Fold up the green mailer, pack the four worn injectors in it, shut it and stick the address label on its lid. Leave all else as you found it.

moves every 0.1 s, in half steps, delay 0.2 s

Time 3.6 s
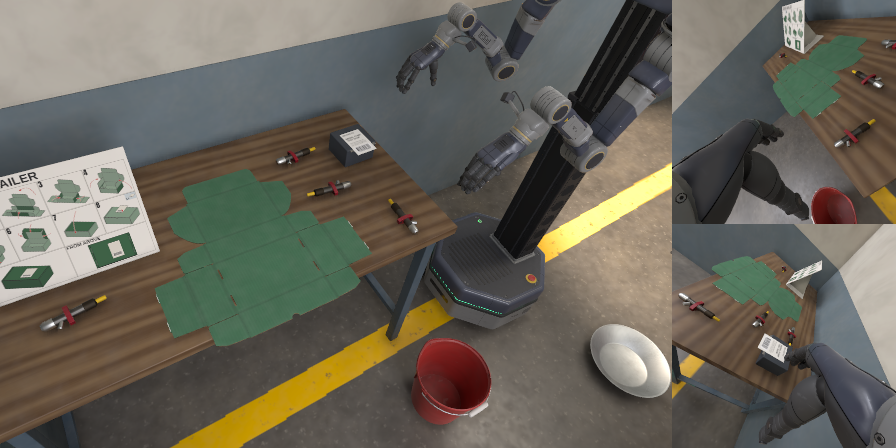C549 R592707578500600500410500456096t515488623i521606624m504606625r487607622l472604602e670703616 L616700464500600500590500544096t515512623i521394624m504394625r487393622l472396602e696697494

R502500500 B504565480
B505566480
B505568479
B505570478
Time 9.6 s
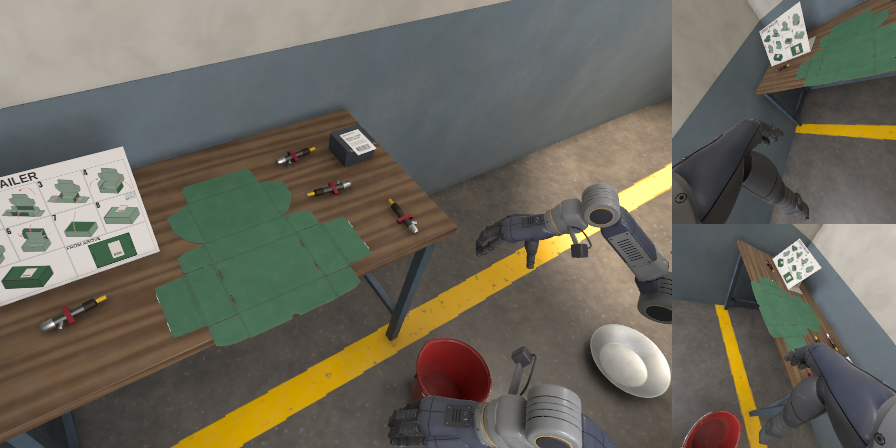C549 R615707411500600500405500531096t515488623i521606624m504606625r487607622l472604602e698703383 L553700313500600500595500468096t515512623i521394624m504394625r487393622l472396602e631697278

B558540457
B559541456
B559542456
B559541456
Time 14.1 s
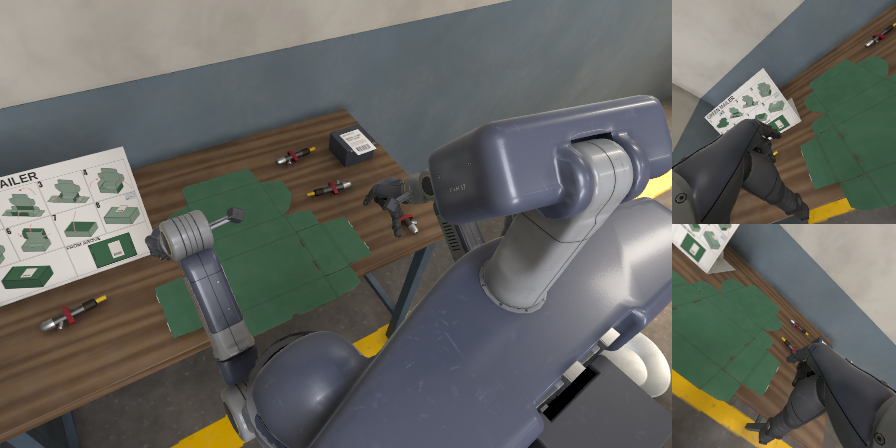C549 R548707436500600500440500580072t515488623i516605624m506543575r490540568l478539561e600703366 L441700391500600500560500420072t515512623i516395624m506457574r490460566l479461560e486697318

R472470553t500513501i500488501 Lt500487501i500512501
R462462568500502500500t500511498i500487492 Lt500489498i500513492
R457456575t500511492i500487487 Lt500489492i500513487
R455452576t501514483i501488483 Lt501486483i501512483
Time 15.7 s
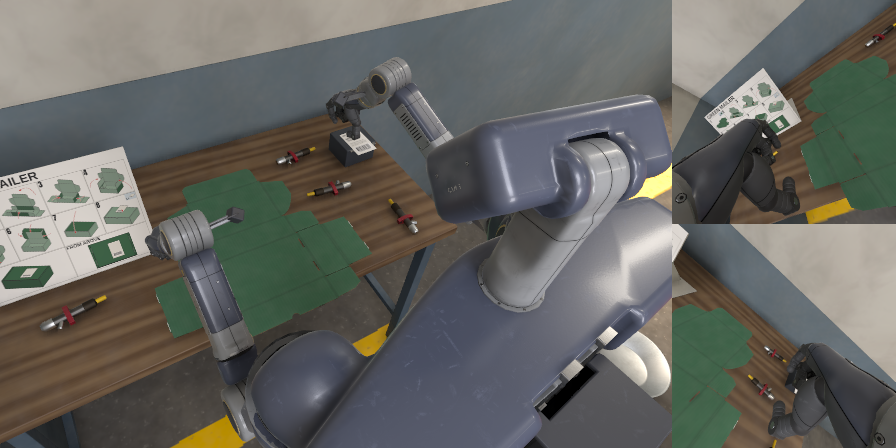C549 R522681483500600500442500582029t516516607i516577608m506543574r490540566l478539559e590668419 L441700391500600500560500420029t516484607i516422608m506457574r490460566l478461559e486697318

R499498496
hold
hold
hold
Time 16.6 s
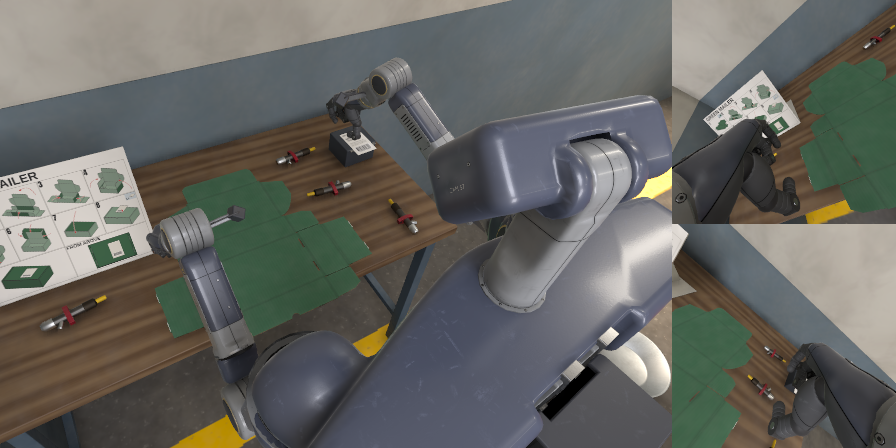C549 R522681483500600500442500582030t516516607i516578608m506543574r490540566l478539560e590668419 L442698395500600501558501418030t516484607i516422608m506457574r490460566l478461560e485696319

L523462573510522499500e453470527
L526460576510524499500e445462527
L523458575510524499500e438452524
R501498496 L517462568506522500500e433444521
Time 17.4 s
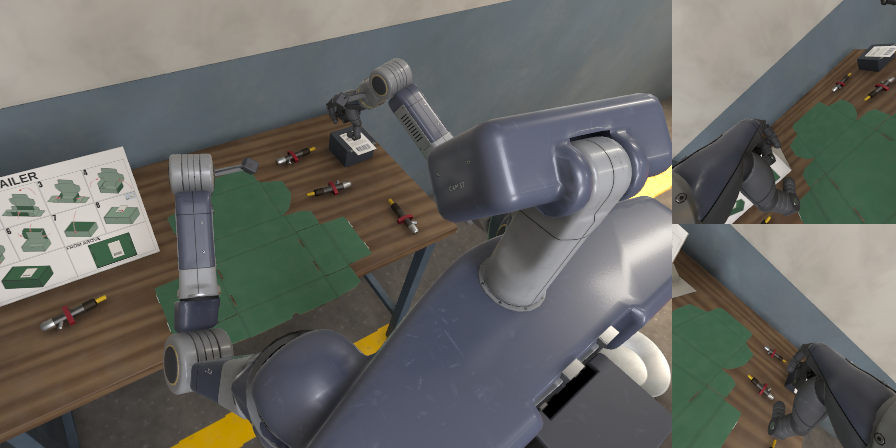C549 R522681483500600500442500582030t516516607i516578608m506543574r490540566l478539560e590669419 L448684425502600509531509405030t516484607i516422608m506457574r490460566l478461560e459675328

L442494507494494500500e440420493
L430494493494490500500e449424488
L424494485494486501500e459432486
L425492482494484501500e467436486
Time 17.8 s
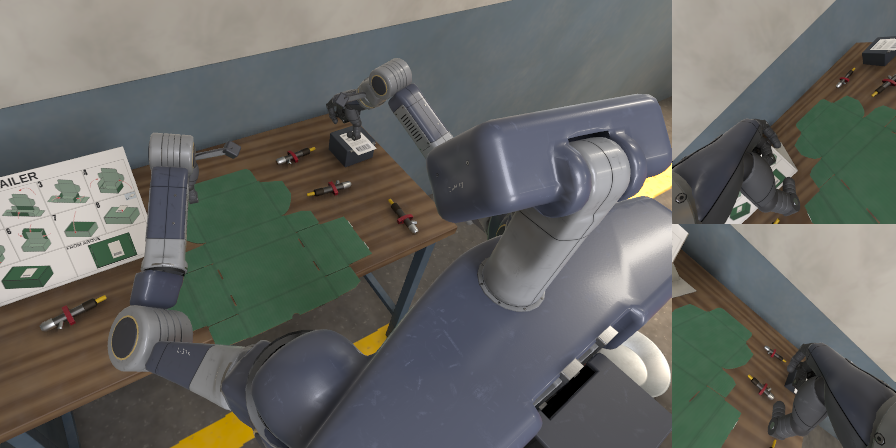C549 R522681483500600500442500582030t516516607i516578608m506543574r490540566l478539560e590669419 L436683427501600503534503406030t516484607i516422608m506457574r490460566l478461560e446658326

L433490480496486501500e476448488
L446490481498488500500e485464489
L463492485500492500500e490474494
L483496492500496502500e496486499
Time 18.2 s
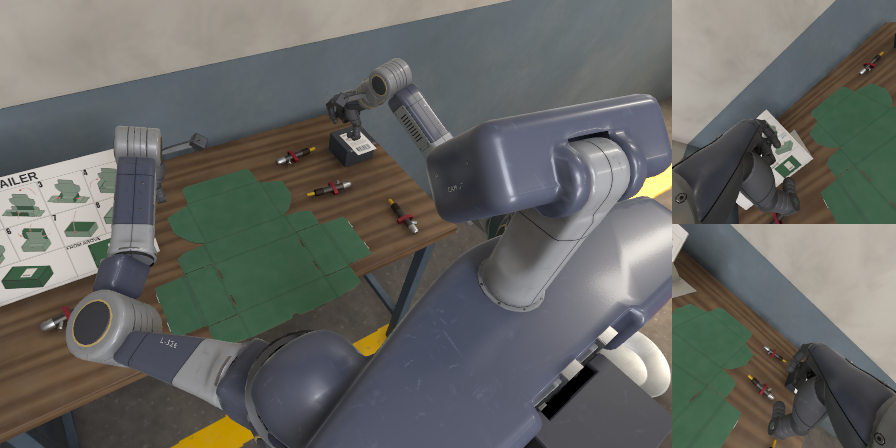C549 R522681483500600500442500582030t516516607i516578608m506543574r490540566l478539560e590669419 L421682424501600500544500410030t516484607i516422608m506457574r490460566l478461560e440647323

hold
hold
L503498497500500500500
hold
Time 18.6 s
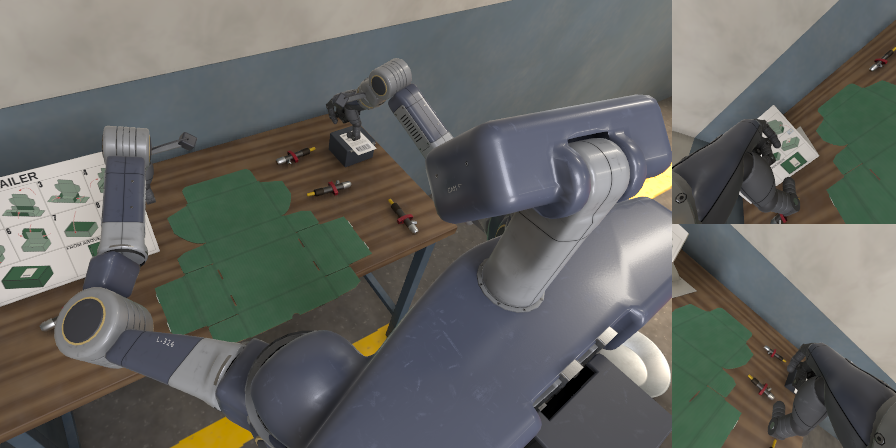C549 R522681483500600500442500582030t516516607i516578608m506543574r490540566l478539560e590669419 L419681423500600500546500411030t516484607i516422608m506457574r490460566l478461560e439645322

R501500498 L501500498
R501504498 L501504498
R501512498e498512500 L501512498e503514505
R501522498e499522502 L501522498e501524506
R500528498e497530503 L501528498e501530506
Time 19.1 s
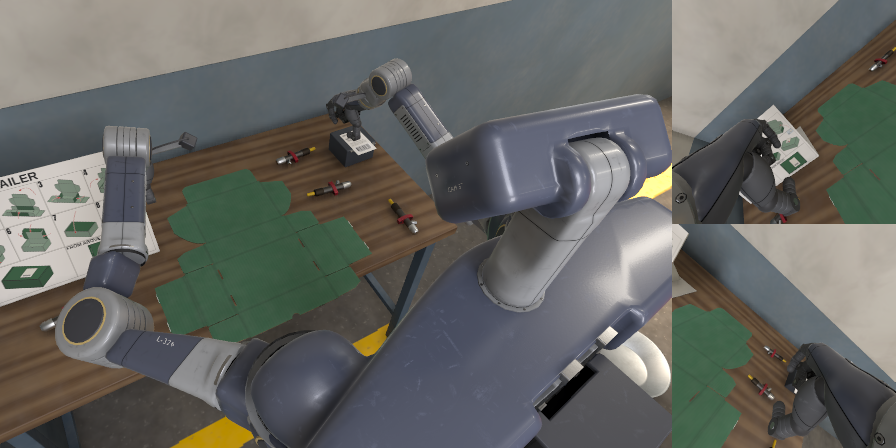C549 R522682483500600500442500582030t516516607i516578608m506543574r490540566l478539560e590670419 L419682423500600500546500411030t516484607i516422608m506457574r490460566l478461560e439646322

R500532498e497534503 L501532498e501534506
R501540498e498540500 L501540498e503542505
R501546498e500544498 L501548498e503546505
R501550498e499546496 L501550498e503546505
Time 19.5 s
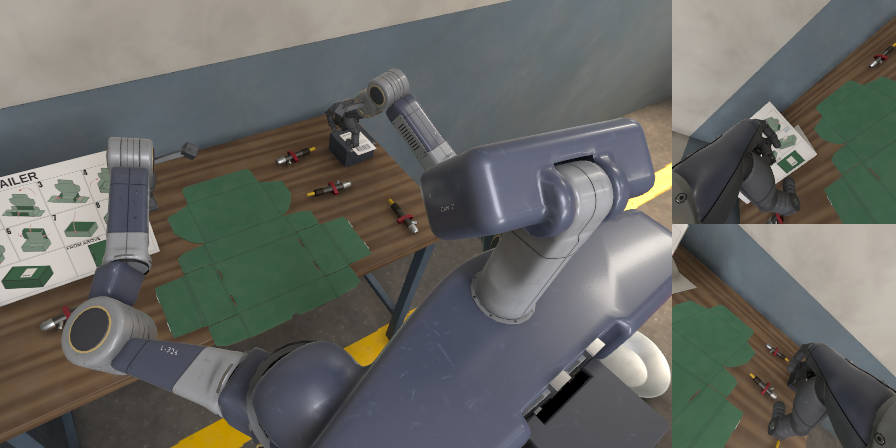C549 R522689483500600500442500582030t516516607i516578608m506543574r490540566l478539560e590678419 L419689423500600500546500411030t516484607i516422608m506457574r490460566l478461560e439654322

R501548498e498544499 L501546498e503544503
R501540498e498540500 L501540498e501542506
R501536498e498538500 L501538496e501540506
R501536498e498538500 L501538498e501538504
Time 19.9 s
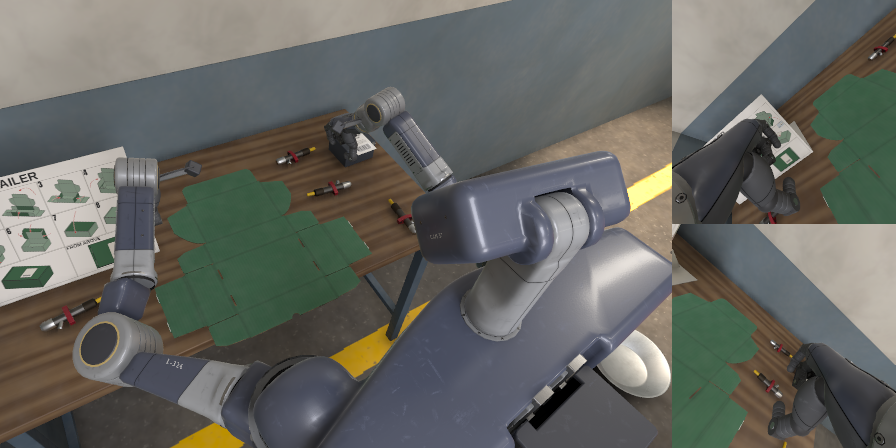C549 R522700483500600500442500582030t516516607i516578608m506543574r490540566l478539560e590688418 L419701423500600500546500411030t516484607i516422608m506457574r490460566l478461560e439665322

R501540496e498540500 L501540498e501540506
R499538496e496540501 L501538498e501540506
R500538498e496538501 L501538498e501540506
R501538498e498538500 L501536498e501540506
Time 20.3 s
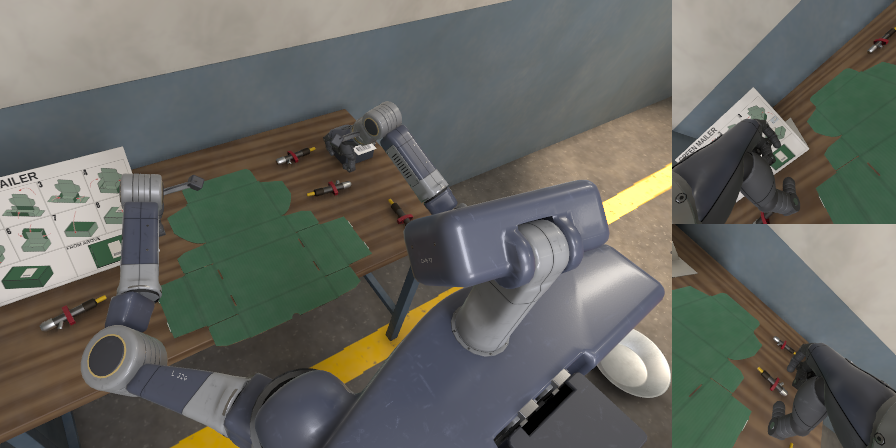C549 R522709483500600500442500582030t516516607i516578608m506543574r490540566l478539560e590697418 L419710423500600500546500411030t516484607i516422608m506457574r490460566l478461560e439674322

R501540498e498540500 L501540498e503542505
R501538498e498538500 L501540498e501540504
R501536498e499536502 L501536498e501538504
R501538498e498538500 L501538496e501540504
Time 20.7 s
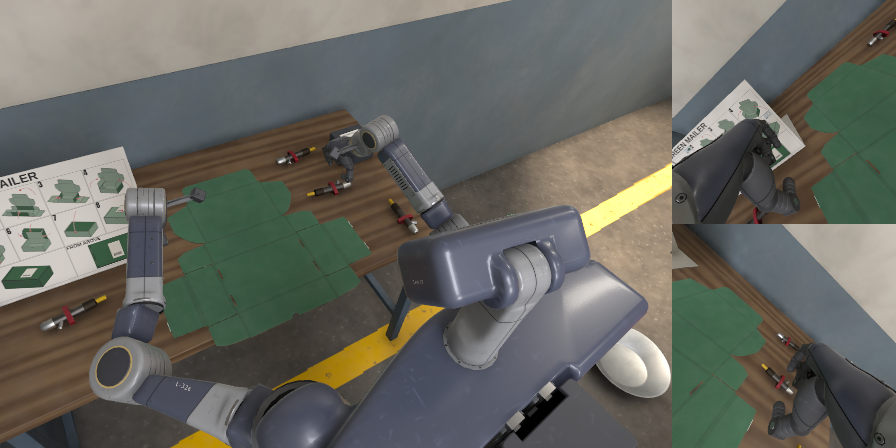C549 R522718483500600500442500582030t516516607i516578608m506543574r490540566l478539560e590706418 L419719423500600500546500411030t516484607i516422608m506457574r490460566l478461560e439683322

R501538498e498540500 L501538498e503540503
R500540498e496540501 L500540498e501540506
R500538498e496540501 L501538498e501540506
R501538498e498540500 L501538498e501542504
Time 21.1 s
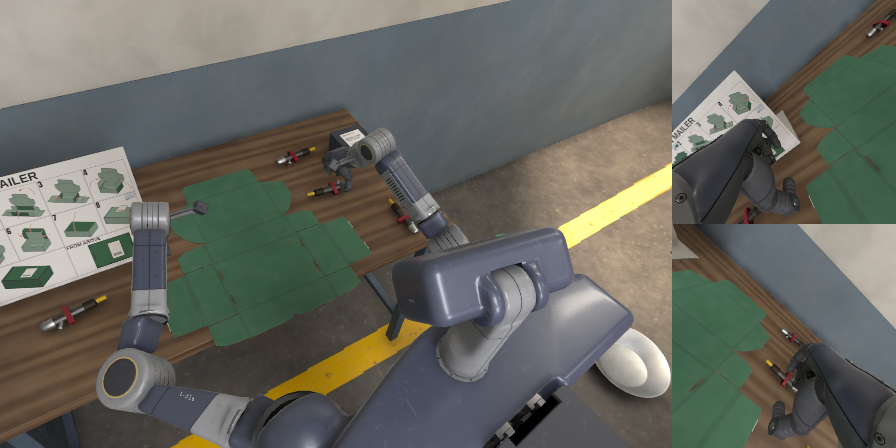C549 R522727483500600500442500582030t516516607i516578608m506543574r490540566l478539560e590715418 L419728423500600500546500411030t516484607i516422608m506457574r490460566l478461560e439692322

R501540498e498540500 L501540498e501542506
R501540498e498540500 L501540498e503542505
R500540498e498538500 L501540498e501540504
R500538498e498538500 L501538498e501538504
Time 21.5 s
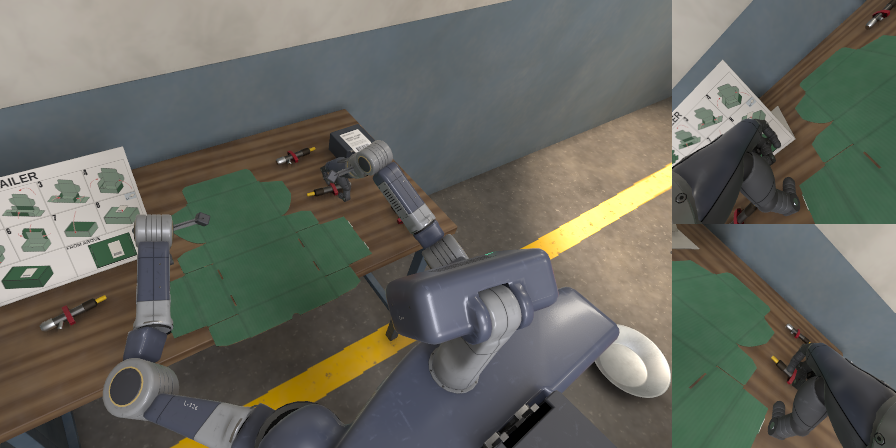C549 R522737483500600500442500582030t516516607i516578608m506543574r490540566l478539560e590725418 L419737423500600500546500411030t516484607i516422608m506457574r490460566l478461560e439701322

R502538500e498538500 L500538498e501540504
R501538498e498540500 L501538498e501540506
R501540498e498540500 L501540498e501542504
R501538498e498540500 L501540498e501540504
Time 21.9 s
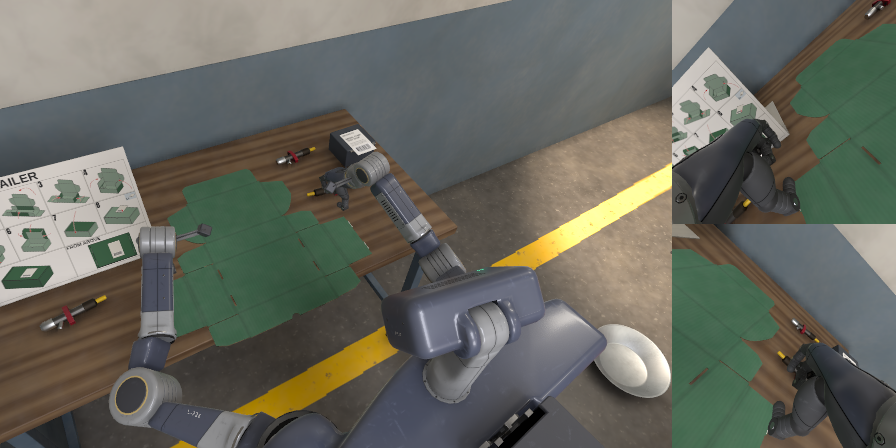C549 R522746483500600500442500582030t516516607i516578608m506543574r490540566l478539560e590734418 L419746423500600500546500411030t516484607i516422608m506457574r490460566l478461560e439710322

R501538498e498538500 L501538498e501540504
R500536498e498538500 L501536498e501538506
R500532498e497536503 L501532498e501536506
R501526498e497532505 L500526498e501532506
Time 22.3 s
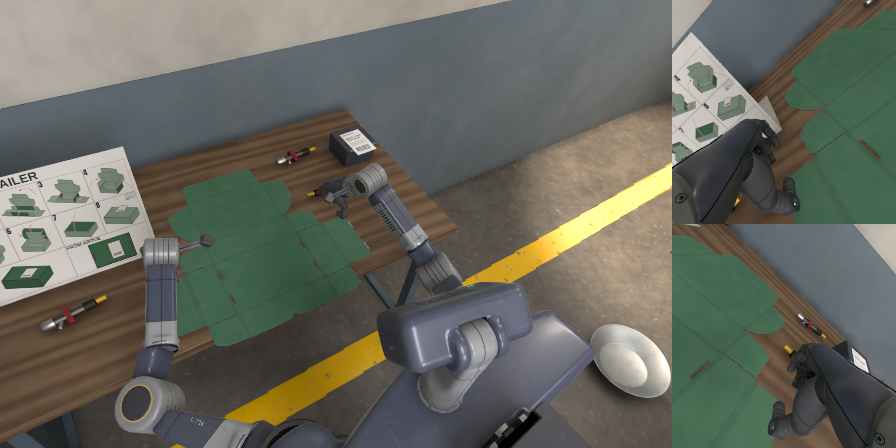C549 R522755483500600500442500582030t516516607i516578608m506543574r490540566l478539560e590743418 L419755423500600500546500411030t516484607i516422608m506457574r490460566l478461560e439719322

R501518498e499522502 L500518498e501524506
R502508500e498510500 L501510498
hold
L501500498
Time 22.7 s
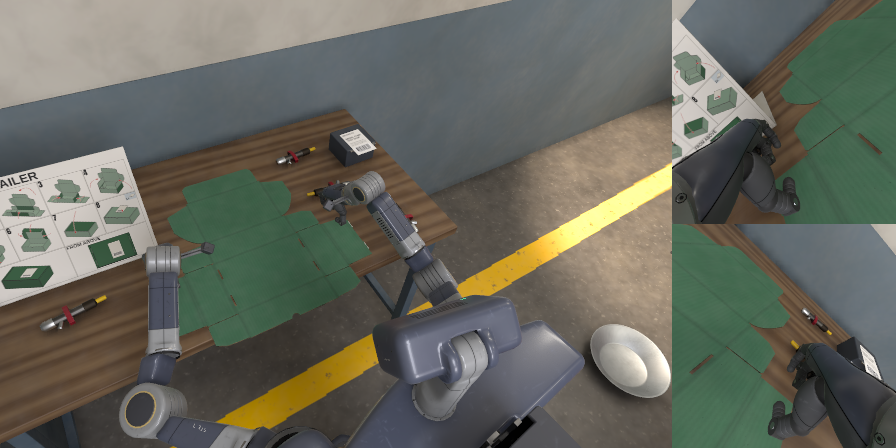C549 R522760483500600500442500582030t516516607i516578608m506543574r490540566l478539560e590748419 L419760423500600500546500411030t516484607i516422608m506457574r490460566l478461560e439724322

hold
hold
R495524497495500497500 L504524501493500496500
R493546498488500493500 L507544502488500493500
R494546500490502492500 L507542502488500495500
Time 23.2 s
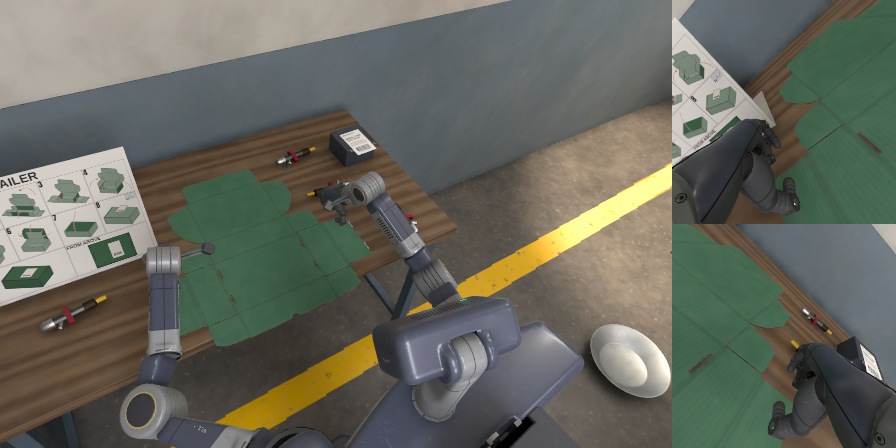C549 R522760483500600500442501582030t516516607i516578608m506543574r490540566l478539560e589748419 L419761423500600499546499411030t516484607i516422608m506457574r490460566l478461560e440724324

R498532499495502495500 L504530499493500498500
R499524496498500499500 L503522497
R501518498 L501518498
R501512498
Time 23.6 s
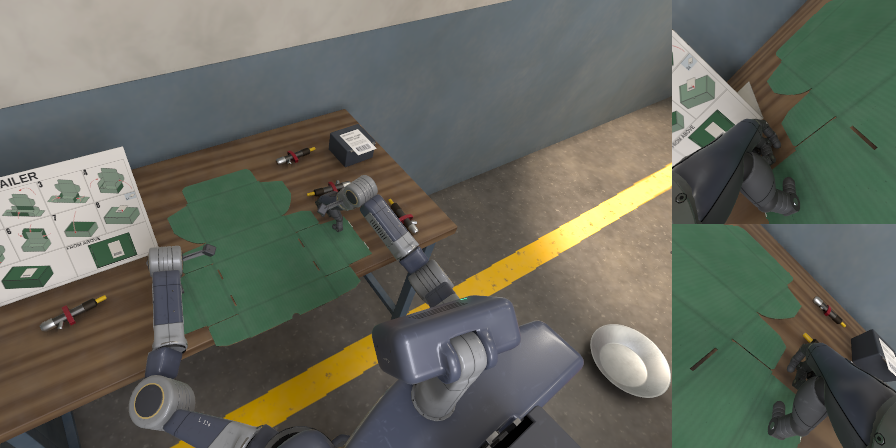C549 R521770482505600493443509582030t516516607i516578608m506543574r490540566l478539560e587749418 L420770423504600492545491411030t516484607i516422608m506457574r490460566l478461560e442726326

L501510498
hold
hold
R498506484i500501502 L516504492i500499502
R496502468 L533500483
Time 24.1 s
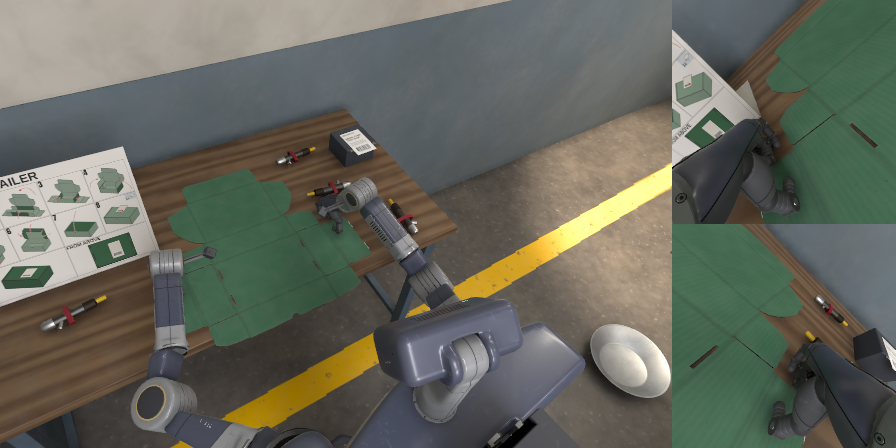C549 R521770482504600494443508582029t516516607i516577607m506543574r490540566l478539560e587749418 L420770423504600493545492411029t516484607i516422607m506457574r490460566l478461560e442727327

R505500455 L538498463e485510467
R518500450 L539500444e481514451
R527500444 L540500432e483520440
R532502438 L541502427e486522438
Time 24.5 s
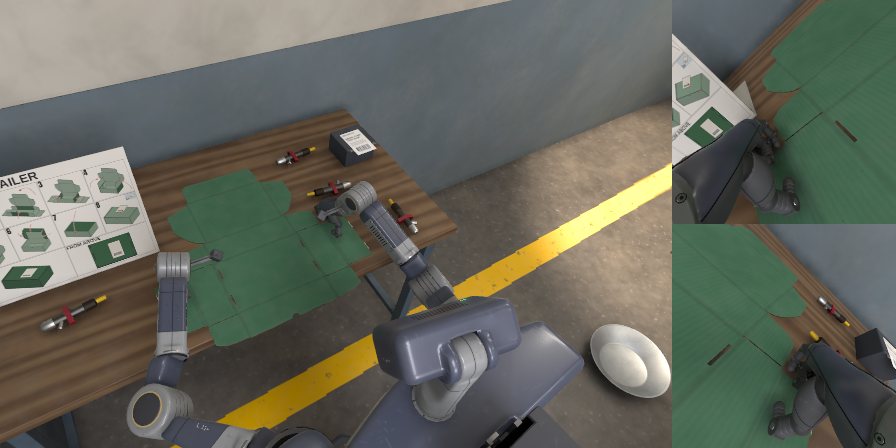C549 R521770476504600494443508582030t516516607i516579608m506543574r490540566l478539560e590754415 L426770418504600493546492411030t516484607i516421608m506457574r490460566l478461560e439729319

R530502441498498500500 L536502433i500501500e490518445
R524502450 L533502442498498499500i500502500
R515502471i500499500 L520502466
hold
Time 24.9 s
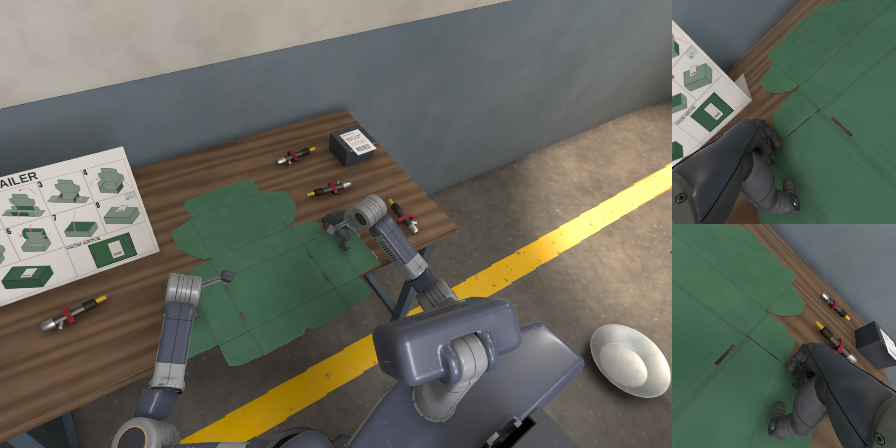C549 R527770464504600493442508581030t516516607i516579608m506543574r490540566l478539560e595760409 L434770404503600493546492411030t516484607i516421608m506457574r490460566l478461560e436734306

Ri500498500 Li500501500
R501502498500500498500 L501500498
L501500498
Ri500499500
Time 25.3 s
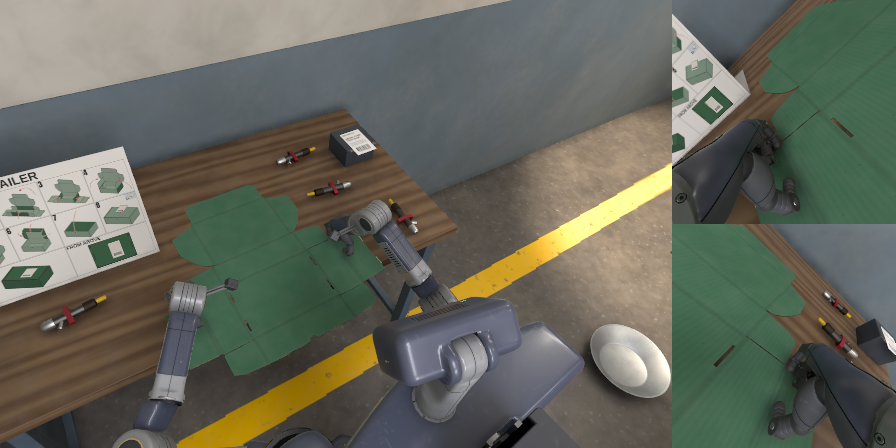C549 R528770462504600493442508581030t516516607i516578608m506543574r490540566l478539560e595761409 L436770401504600492546491412029t516484607i516423608m506457574r490460566l478461560e436734305

hold
R502496500 L501496498
R500474500500496502500e502484516 L505474497500502500500
R499452504503492503500 L513454495502506500500
